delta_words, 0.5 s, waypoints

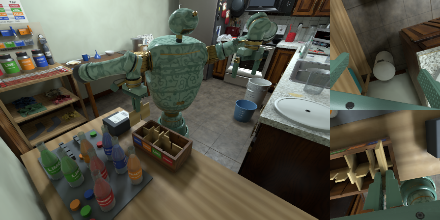R -130 384 592, 0 100 0, -78 0 63, 5. L 385 266 723, 0 100 0, 94 0 34, 110. Base. Camera 615, 0 55 83, 100 0 0

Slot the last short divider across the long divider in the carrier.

R right 112 up 25 near 44 cw 1 close 5 L near 1 B500500501
